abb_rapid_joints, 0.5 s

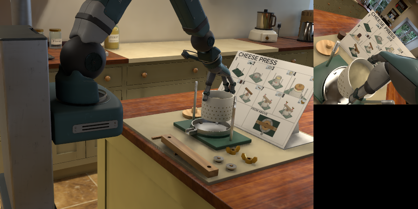R joints -12 26 117 -1 0, 582 128 161, 0 0 -100, 98 21 0, 96, tips 17 -14 122, 22 108 123, 4 105 124. Torso joints 780. Base. Camera -203 -934 530, 43 85 -30, 90 -44 4
MoveAbsJ [-12.1,26.2,117.4,-0.6,0.1], vmax, fine, tool0;
g_MoveTo 96.0;
Set_thumb [17.0,-13.7,122.3];
Set_index [21.8,108.1,122.9];
Set_middle [3.6,105.2,124.4];
Set_torso [780.4];
Set_base [0.0,0.0,0.0];

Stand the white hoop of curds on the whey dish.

MoveAbsJ [-13.2,28.1,119.6,-4.6,0.6], vmax, fine, tool0;
g_MoveTo 90.3;
Set_thumb [14.2,3.5,124.7];
Set_index [21.4,97.1,126.0];
Set_middle [4.4,82.3,124.3];
